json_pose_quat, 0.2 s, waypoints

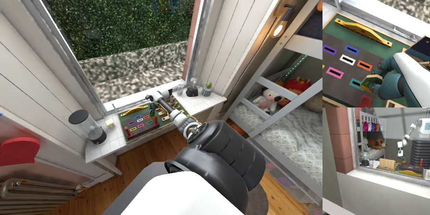R 474 -414 849, -19 41 -89, 88 -32 -34, 1, tips 15 39 124, 24 54 125, 7 55 125, -10 43 56, -22 42 51. Base. Head -47 49. Camera 45 -63 1549, 45 -48 -76, -73 -68 0
{"arm": {"position": [0.474, -0.414, 0.849], "rotation": [0.229, -0.813, -0.535, -0.032], "gripper": 0.001, "thumb": [0.015, 0.039, 0.124], "index": [0.024, 0.054, 0.125], "middle": [0.007, 0.055, 0.125], "ring": [-0.010, 0.043, 0.056], "little": [-0.022, 0.042, 0.051]}, "base": [0.000, 0.000, 0.000], "head": [-0.822, 0.852]}

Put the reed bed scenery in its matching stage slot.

{"arm": {"position": [0.514, -0.320, 0.845], "rotation": [0.295, -0.804, -0.516, -0.009], "thumb": [0.017, 0.057, 0.118], "index": [0.022, 0.045, 0.122], "middle": [0.006, 0.046, 0.121], "ring": [-0.010, 0.044, 0.056], "little": [-0.021, 0.040, 0.052]}, "base": [0.000, 0.001, 0.001], "head": [-0.820, 0.852]}
